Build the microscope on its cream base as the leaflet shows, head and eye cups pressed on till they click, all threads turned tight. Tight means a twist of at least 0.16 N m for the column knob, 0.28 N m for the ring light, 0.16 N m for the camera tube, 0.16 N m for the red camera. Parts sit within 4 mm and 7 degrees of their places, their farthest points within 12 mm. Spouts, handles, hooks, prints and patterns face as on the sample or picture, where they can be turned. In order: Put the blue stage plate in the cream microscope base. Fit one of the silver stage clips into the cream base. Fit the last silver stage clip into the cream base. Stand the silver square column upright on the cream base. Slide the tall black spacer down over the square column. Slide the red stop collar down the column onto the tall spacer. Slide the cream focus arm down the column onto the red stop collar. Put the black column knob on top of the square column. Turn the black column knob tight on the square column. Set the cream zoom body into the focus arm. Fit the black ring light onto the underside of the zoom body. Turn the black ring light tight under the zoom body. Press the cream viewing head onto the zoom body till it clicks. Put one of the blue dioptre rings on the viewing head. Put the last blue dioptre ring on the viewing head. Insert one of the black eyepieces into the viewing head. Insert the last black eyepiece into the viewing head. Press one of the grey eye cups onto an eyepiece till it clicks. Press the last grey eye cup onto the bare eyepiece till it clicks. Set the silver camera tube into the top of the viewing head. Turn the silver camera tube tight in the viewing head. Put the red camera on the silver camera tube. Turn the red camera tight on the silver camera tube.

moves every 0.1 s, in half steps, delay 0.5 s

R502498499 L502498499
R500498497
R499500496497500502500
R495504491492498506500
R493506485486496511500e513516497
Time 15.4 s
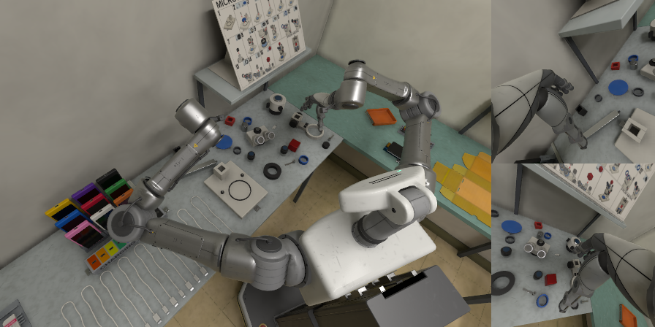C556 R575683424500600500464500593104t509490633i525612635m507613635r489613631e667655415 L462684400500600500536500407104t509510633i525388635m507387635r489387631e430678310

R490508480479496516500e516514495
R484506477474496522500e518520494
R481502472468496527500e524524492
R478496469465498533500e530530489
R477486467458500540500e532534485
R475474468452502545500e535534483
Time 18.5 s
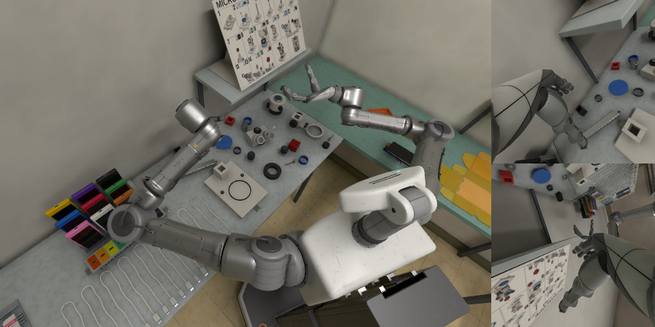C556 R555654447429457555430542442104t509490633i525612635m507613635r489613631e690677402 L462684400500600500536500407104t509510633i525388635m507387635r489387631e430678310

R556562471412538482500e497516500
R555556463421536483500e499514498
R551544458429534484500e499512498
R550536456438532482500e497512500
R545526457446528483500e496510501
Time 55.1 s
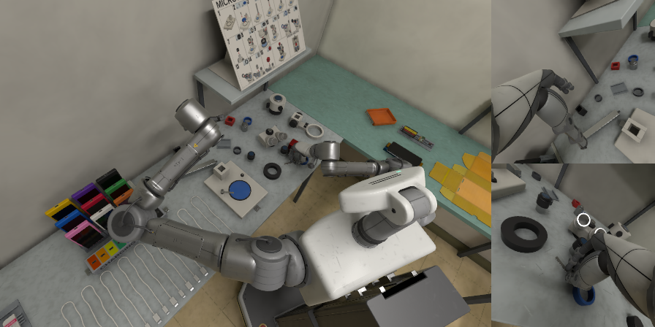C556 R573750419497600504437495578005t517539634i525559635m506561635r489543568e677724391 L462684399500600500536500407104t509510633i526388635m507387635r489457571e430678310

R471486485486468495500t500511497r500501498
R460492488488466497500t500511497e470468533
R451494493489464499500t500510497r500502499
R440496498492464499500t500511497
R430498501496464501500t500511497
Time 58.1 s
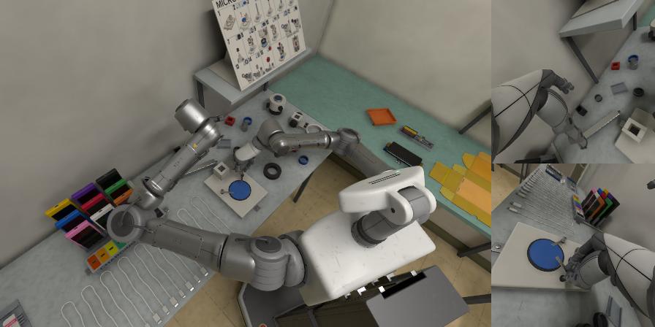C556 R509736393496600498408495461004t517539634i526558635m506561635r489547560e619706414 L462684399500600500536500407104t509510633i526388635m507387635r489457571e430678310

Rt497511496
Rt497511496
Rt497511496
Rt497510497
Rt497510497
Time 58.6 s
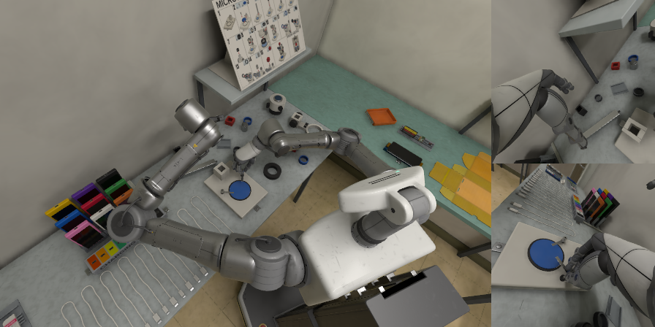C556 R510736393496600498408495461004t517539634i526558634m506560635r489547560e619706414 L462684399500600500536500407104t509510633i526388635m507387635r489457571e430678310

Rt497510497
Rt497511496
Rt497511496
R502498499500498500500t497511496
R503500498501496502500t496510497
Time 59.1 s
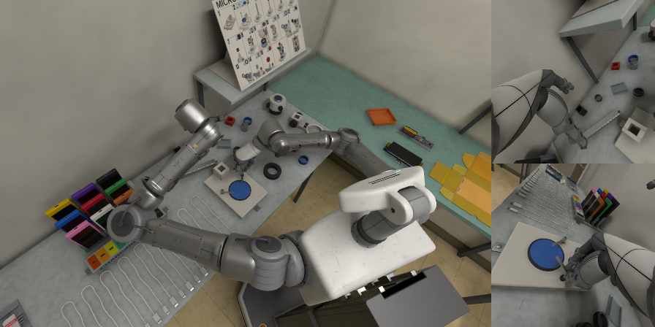C556 R510736393496600498408495461004t517539634i526558635m506561635r489547560e619706414 L462684399500600500536500407104t509510633i526388635m507387635r489457571e430678310

R504502499501492502500t496510497
R504504499501488502500t496510497
R504506499501488502500t496511497
R504508499501490502500t496511496
R504508499501492502500t496511496
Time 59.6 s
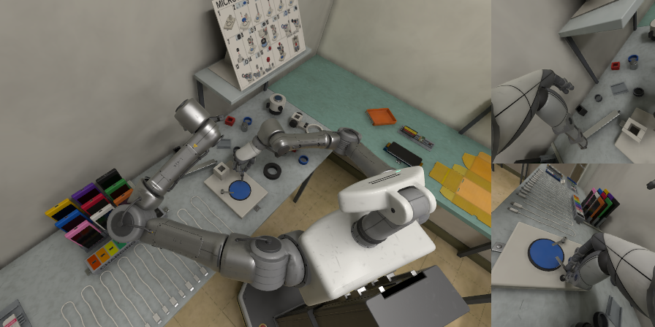C556 R510736393496600498408495461004t517539634i526558634m506561635r489547560e619705414 L462684399500600500536500407104t509510633i526388635m507387635r489457571e430678310

R504508499t496511496
R503506498t496510497
R502506499t496510497
R502506499t496510497
Rt496511496
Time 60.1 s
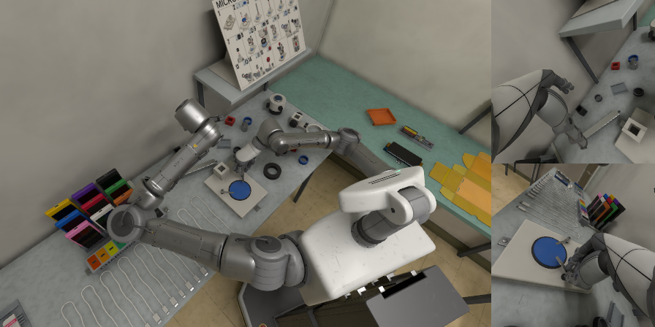C556 R510738393495600499412495453004t517539634i526558634m506560635r489547560e619705414 L462684399500600500536500407104t509510633i526388635m507387635r489457571e430678310

Rt495511496
Rt495511496
Rt495510497
Rt495510497
Rt495510497
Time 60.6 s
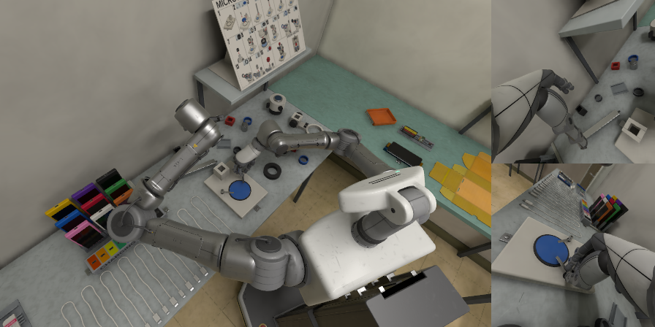C556 R510740393494600499413494451004t517539634i526558634m506560635r489547560e619707414 L462684399500600500536500407104t509510633i526388635m507387635r489457571e430678310

R503502498t496516494i498493498m500491495
R503504498t496519493i498492497m500490495
R503506500t496519493m500490495
R503508500t496519493
R503512498t496519493
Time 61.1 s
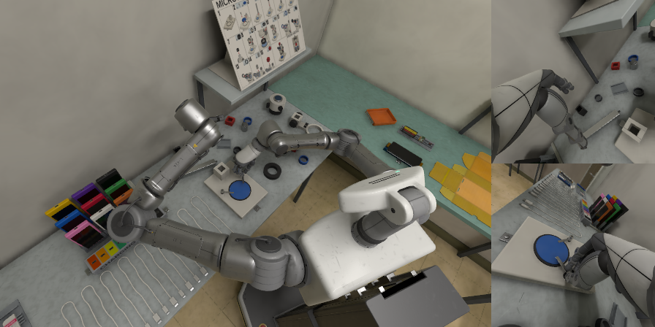C556 R510740393494600499413494451004t517539634i526558634m506560635r489547560e620707414 L462684399500600500536500407104t509510633i526388635m507387635r489457571e430678310

R503514498t496519493
R504512499t496519493
R504508499t496519493
R504506499t496519493
Rt496519493
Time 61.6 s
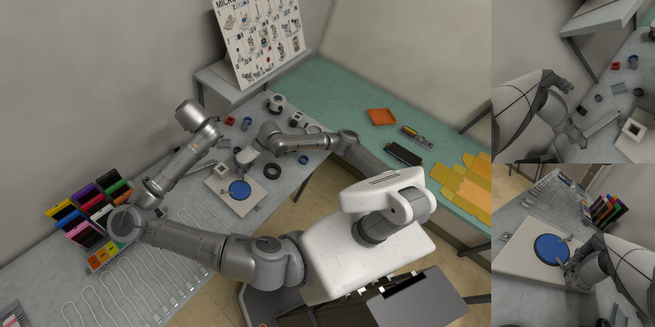C556 R510741393494600499413494451003t517539634i526557634m507560635r489547560e620707414 L462684399500600500536500407104t509510633i526388635m507387635r489457571e430678310

Rt496519493
Rt495519493
Rt495519493
Rt495519493
Rt495519493
Rt497510497i499497499m500495498
R504500499t500499500i500499500m500499500
R504498499i500501500m500501500 L503506500t501495501i500504501m500503500
Rt500499500 L502522503500500503500t501491501i500508501m500507500
R503494498i500501500m500501500 L501546507499498508500t502489500i500510500m500510500
R503486498t500499500i500501500m500501500 L501572512498496514500t502490500i500510500m500511500
R508472501t500497500i500503500m500502500 L503592513495496516500t502491500i500509500m500511500
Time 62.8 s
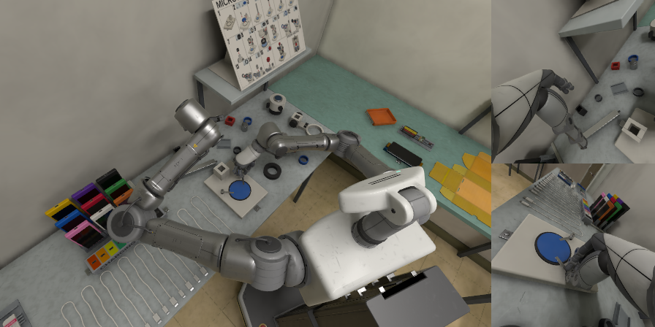C556 R510743393494600499413494451004t517539634i525557634m507560635r489547560e620708413 L462684399500600500536500407104t509510633i526388635m507387635r489457571e430678310

R519458508500504500500t499493500i500509500m500507499r500499503 L503602513494496518500t502490500i500510500m500511500
R534446517500508500500t498491500i500512500m500511499r500499506 L505606509495494519500t502490500i500510500m500511500
R551440526499510498500t498489500i500514501m500512500r500499506 L506608508496494521500t502489500i500510500m500511500
R563436532500512497500t498489500i500513501m500511501r500499506 L508606507493494521500t502490500i500510500m500511500
R568438536500514497500t498489500i500512500m500510500r500498505 L511600504493494521500t501491500i500510500m500505500
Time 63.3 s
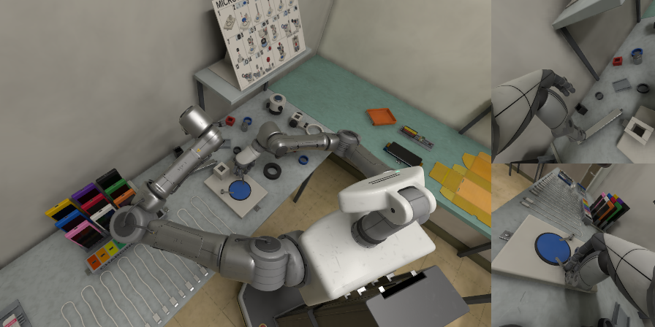C556 R510742393494600499413495451008t516537634i526559635m507563636r489547560e620707413 L461694401495600499538501407084t511498634i526399636m506398635r489457571e431683310

R572438537499516498500i500508500m500507500 L510584503494494518500t500498500i500505500m500505500
R575436538499516498500t499496500r500499502 L510560500495494514500t500498500i500503499m500504500
R577436537498516497500t500499500 L507532499496496508500t500498499i500503499m500502499
R575438535498516497500 L504510499t501486497i499508498m500506498r500499498
R573438535500516497500 L502500499t500499500i500500501m500501500r500499500
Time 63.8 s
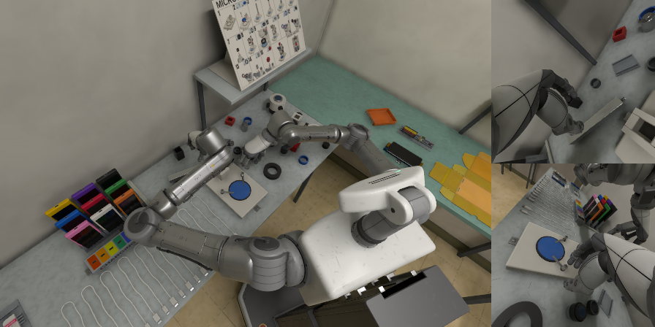C556 R519729398495600499410495456033t515526634i526574635m507576635r489545566e629700417 L461721404479598493542502409055t513484634i526413636m506413635r489457571e435698313

R573436535500516497500 Lt500495500i500501500m500503500r500500499
R574436533499518496500 Lt499506502i500496501m500498501r500500501
R575436535498518497500 Li500498500
R574436533499516498500 Lr500500501
R574436533500516497500
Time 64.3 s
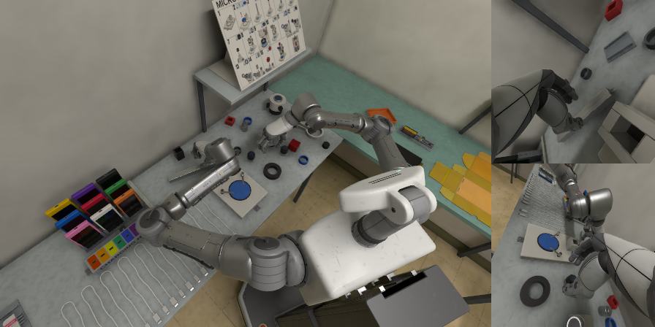C556 R540711409496600499404496471051t513517634i526584635m507584635r489543571e648689419 L462737404468594487546503411036t514475633i525424635m506421634r489457571e439705316

R574436533500518497500
R574436533499518498500
R575438531499518498500
R575438531500518497500
R572438530500518497500
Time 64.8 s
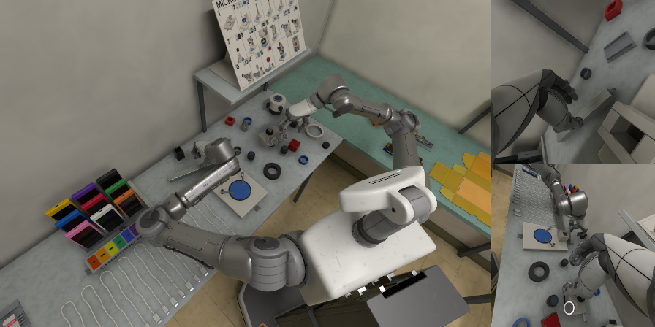C556 R560694419497600500401497487050t513517634i526584635m507584635r489543571e666677415 L462737404468594487546503411039t514477634i525422635m506422635r489456571e439705316

R567442527500516497500
R556452520500512497500
R541466514499508498500
R522480508499506498500
R507492502
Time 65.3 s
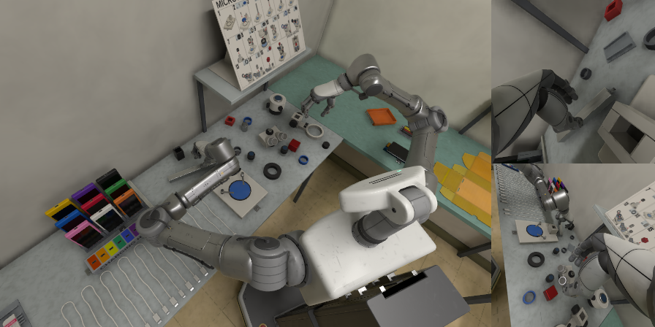C556 R580677428499600500400499504051t513517634i526584635m507584635r489543571e682666408 L462737404468594487546503411039t514477634i525422635m506422635r489456571e439705316

hold
R500498497
hold
hold
L500498497
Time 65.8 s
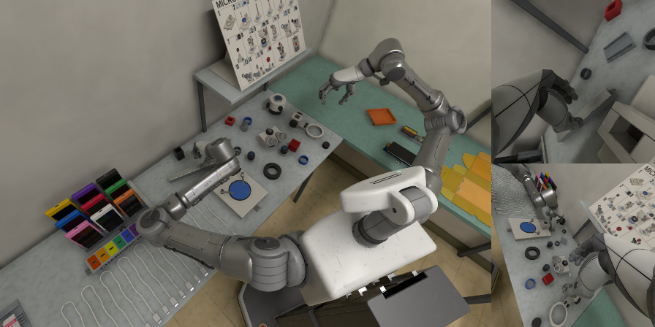C556 R593666433500600499401500514051t513517634i526584635m507584635r489543571e689659403 L462737404468594487546503411039t514477634i525422635m506422635r489456571e439705316

R496500495
L499498496
Le498494501
hold
hold
L499504498
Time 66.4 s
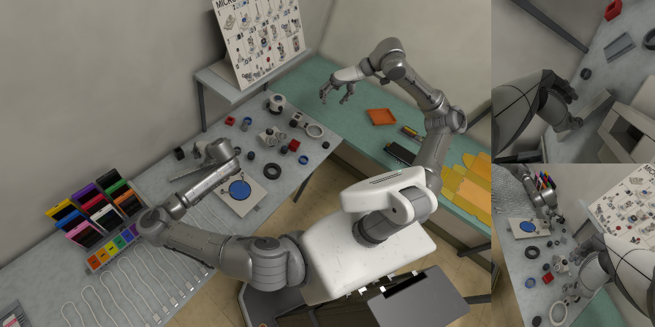C556 R594666433500600499401500514051t513517634i526584635m507584635r489543571e689659403 L462737404468594487546503411039t514477634i525422635m506422635r489456571e439705316

L495512496
L491522495
L488530494503500500500
L488534494
L487534493t501497500i500502500m500501500
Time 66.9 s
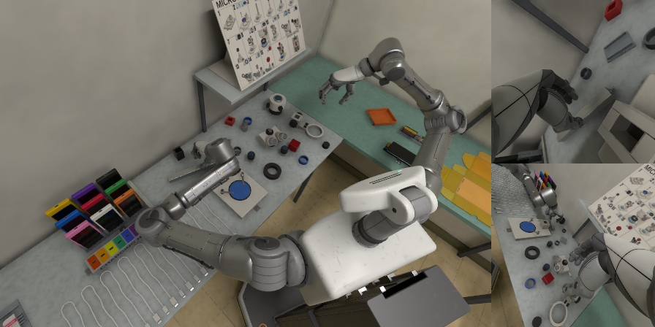C556 R593666433500600499401500514051t513517634i526584635m507584635r489543571e689659403 L462737404468594487546503411039t514477634i525422635m506422635r489456571e439704316

L489530493t501493500i500505500m500505500
L492522493t502490500i500508500m500508500
L496514495t502489500i500510500m500510500
L498506497t502490500i500511500m500511500
L499502498t500497499i500501500m500500499
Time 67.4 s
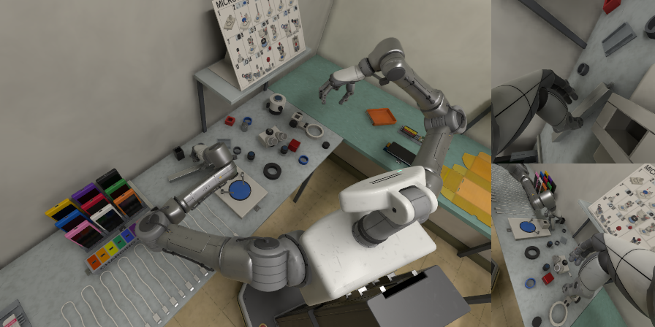C556 R593666433500600499401500514051t513517634i526584635m507584635r489543571e689659403 L460744403468594488546504411039t514477634i525422635m506422635r489456571e439707313

Lt502482493i499507497m500506496r500500498
Lt504466485i498513494m500512493r500500497
Lt505461481i497518492m499517492r500500497
Lt504463482r500500497
Lt504462482i497521493m499519492r500500497
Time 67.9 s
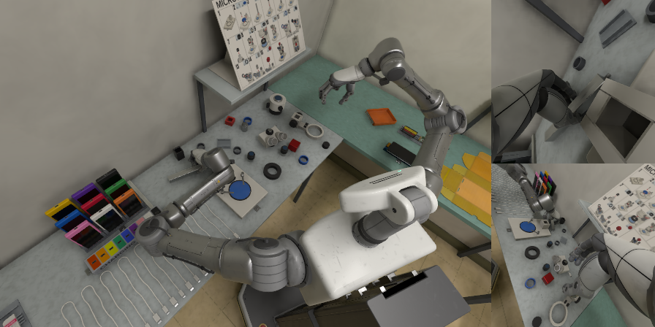C556 R593666433500600499401500514051t513517634i526584635m507584635r489543571e689659403 L458749403468594488546504411022t515468635i526430636m506430635r489456571e439709310

Lt504463483r500500497
L500492497t504463483r500500497
L502484499t504462482i497521492r500499497
L507464502502502499500t504462482r500499497e496482511
L518448504504502495500t504462482r500499497e495476516
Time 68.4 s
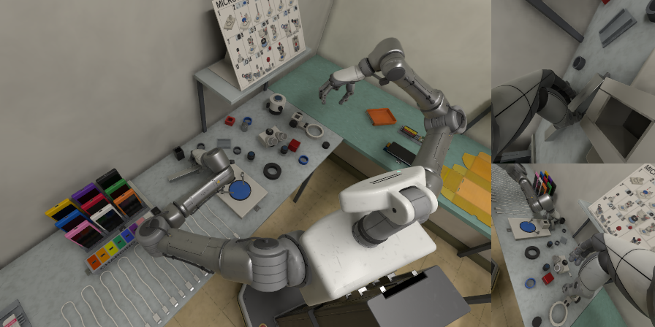C556 R593666433500600499401500514051t513517634i526584635m507584635r489543571e688659403 L458750403468594488546504411019t516465633i525430635m506430634r489456568e439709310

L537440509506500488500t504462482r500499498
L559436517511500481500t504462482
L576440522514502476500t504462482r500498499
L587444526516502472500t504462482
L588446528516502472500t504462482
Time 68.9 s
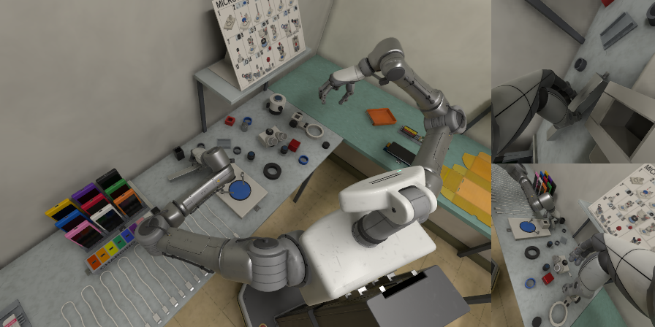C556 R593666433500600499401500514051t513517634i526584635m507584635r489543571e688659403 L458748403468594488545504411019t516465634i526431635m507430635r489456563e438708311

L587446531516502472500t504462482e524508544
L586446532516504472500t504462482
L583446534516504475500t504462482
L582446537514502476500t504462482
L584444539513502477500t504462482
